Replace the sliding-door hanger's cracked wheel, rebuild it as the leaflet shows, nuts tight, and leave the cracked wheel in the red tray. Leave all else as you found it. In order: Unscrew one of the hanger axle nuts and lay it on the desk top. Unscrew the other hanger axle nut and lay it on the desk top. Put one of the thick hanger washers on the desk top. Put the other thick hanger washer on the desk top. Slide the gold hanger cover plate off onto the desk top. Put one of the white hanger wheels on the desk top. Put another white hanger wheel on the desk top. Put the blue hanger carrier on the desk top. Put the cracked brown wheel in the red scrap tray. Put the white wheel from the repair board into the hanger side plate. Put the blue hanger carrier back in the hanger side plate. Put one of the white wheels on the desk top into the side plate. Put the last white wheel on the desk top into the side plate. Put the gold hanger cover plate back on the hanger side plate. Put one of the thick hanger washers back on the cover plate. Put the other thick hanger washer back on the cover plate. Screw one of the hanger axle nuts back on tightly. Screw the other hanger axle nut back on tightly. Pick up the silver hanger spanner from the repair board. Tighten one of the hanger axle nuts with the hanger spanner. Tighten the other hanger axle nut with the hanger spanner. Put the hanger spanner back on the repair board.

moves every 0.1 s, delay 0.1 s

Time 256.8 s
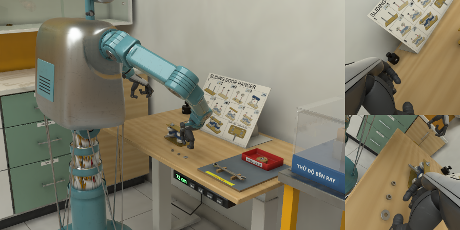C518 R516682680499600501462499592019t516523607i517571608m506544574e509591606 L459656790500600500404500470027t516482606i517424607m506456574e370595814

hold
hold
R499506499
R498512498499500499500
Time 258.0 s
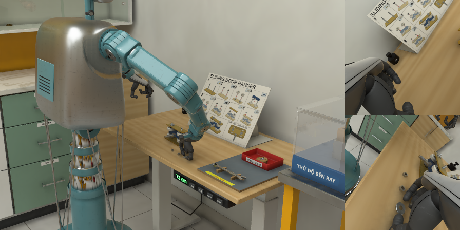C518 R515692680500600500462500593018t516524607i517570607m506544574e509597609 L459656790500600500404500470027t516482606i517424607m506456574e370595814

hold
Ri501495500
Ri500495500
Rt500501500i500495500
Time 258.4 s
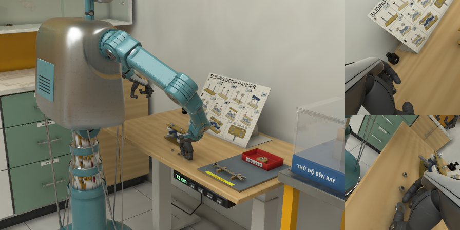C518 R515692680500600500462500593011t517528607i518565607m506544574e509597609 L459656790500600500404500470027t516482606i517424607m506456574e370595814

Rt500502500i500496501
Rt500503500i500496501
Ri500496501
Rt500501499i500499499
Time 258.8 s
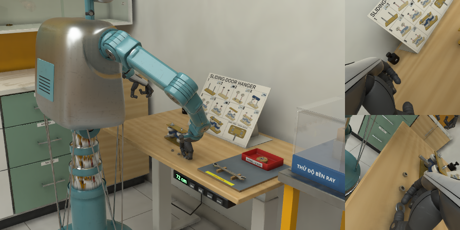C518 R515692680500600500462500593008t517530607i518561608m506544574e509597609 L459656790500600500404500470027t516482606i517424607m506456574e370595814

Rt501503498i501497498m500500497
hold
R500501500t501504498i501495498m500500497
R500498500t500504498m500500497
R500494500
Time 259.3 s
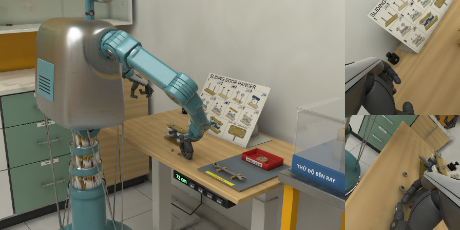C518 R516692680500600500462500593007t518530607i518561607m506544571e509597609 L459656790500600500404500470027t516482606i517424607m506456574e370595814

R500487500m500500497
R500482500
R500487500m500500497
hold
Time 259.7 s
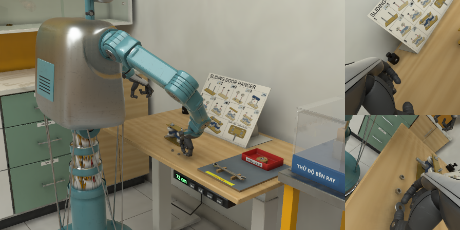C518 R516688680500600500462501593007t518531607i518562608m506544568e509594607 L459656790500600500404500470027t516482606i517424607m506456574e370595814

Rm500500497
hold
R500497500
R500478500m500501498
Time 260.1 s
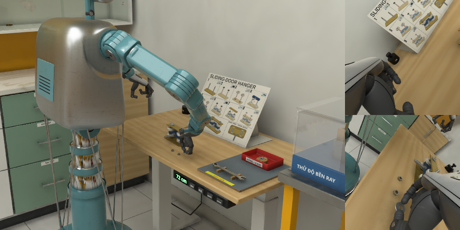C518 R516686680500600500462501592007t518531607i518562608m506544565e509593607 L459656790500600500404500470027t516482606i517424607m506456574e370595814

R500458502
R499455512
R497464526
R497480540
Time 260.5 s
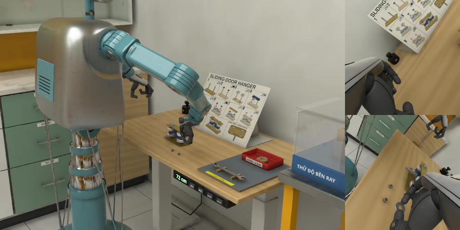C518 R515673682501600500462501593008t518531607i518562608m506545563e509586603 L459656790500600500404500470027t516482606i517424607m506456574e370594814

R496493549
R495500553e516520539
R495500554e515518542
R496500554e512517544
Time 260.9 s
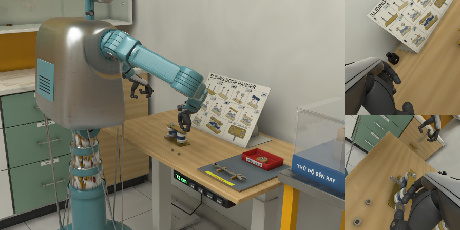C518 R513668701500600499462501592008t518531607i518562608m506545563e515592615 L459656790500600500404500470027t516482606i517424607m506456574e370595814

R496500550e508515542
R497500532
hold
hold
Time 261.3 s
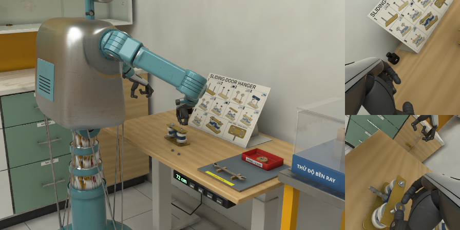C518 R512668720500600499462501592008t518531607i518562608m506545563e518598632 L459656790500600500404500470027t516482606i517424607m506456574e370594814

R500500499501501500500
hold
hold
R500505500
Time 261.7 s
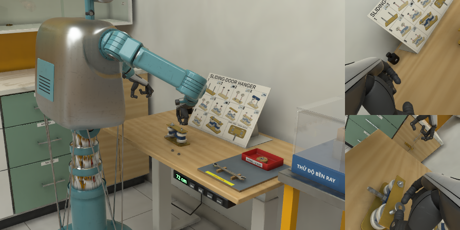C518 R512668721500600500463500593008t518531607i518562608m506545563e518598631 L459656790500600500404500470027t516482606i517424607m506456574e370594814

R500510500500499500500
R500511500
R501508500
R500505500
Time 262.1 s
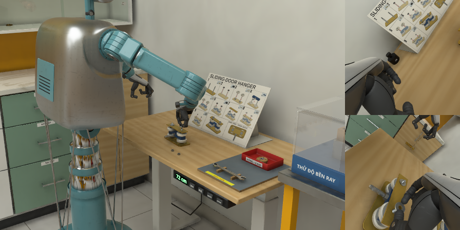C518 R512671721500600500462500592008t518531607i518562608m506545563e518600632 L459656790500600500404500470027t516482606i517424607m506456574e370594814

R500504500
hold
hold
hold
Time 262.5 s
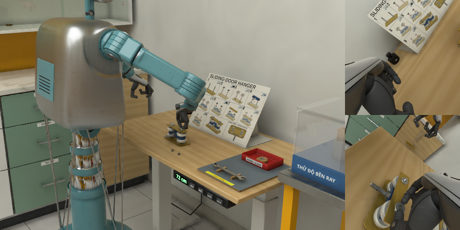C518 R512673721500600500462500592008t518531607i518562608m506545563e517600633 L459656790500600500404500470027t516482606i517424607m506456574e370594814

R500502500
R500504500
R500505500
R499505500
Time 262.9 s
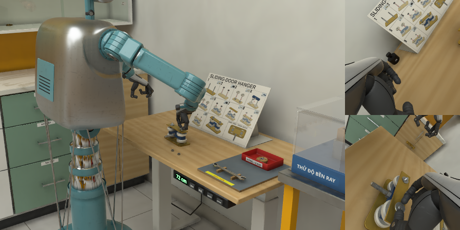C518 R512674721500600500462500593008t518531607i518562608m506545563e517601633 L459656790500600500404500470027t516482606i517424607m506456574e370594814

hold
R500501500
hold
hold
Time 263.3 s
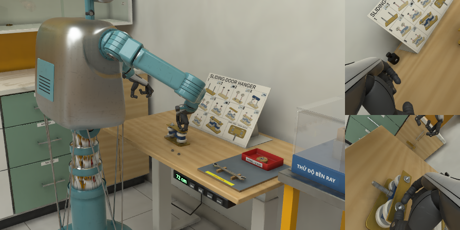C518 R512675721500600500462500592008t518531607i518562608m506545563e517601633 L459656790500600500404500470027t516482606i517424607m506456574e370594814

Rt499502499i500497499
Rt500501500i500499500
Rt500499500i500501500
Rt500498500i500502500
Rt500497500i500503500
